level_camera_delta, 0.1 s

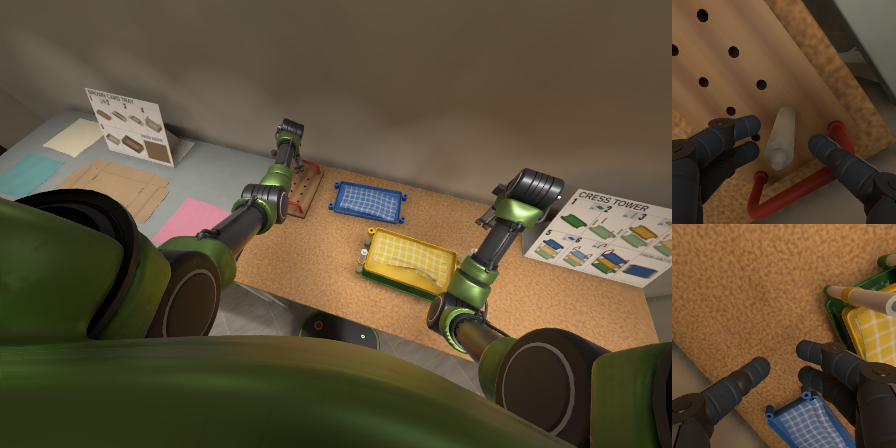R 473 619 341, 0 100 0, -68 0 -73, 21, tips 0 -20 145, 12 18 146, -12 18 147. L -181 780 699, 3 100 -7, -46 8 88, 37, tips 0 28 145, 12 -27 146, -12 -27 146. Base. Camera 870, 0 89 46, 100 0 0

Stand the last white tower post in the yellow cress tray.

R500500500500500500501t500500500i500500500m500501500 L500500500500500500491t500496500i500505500m500504500 B500500500
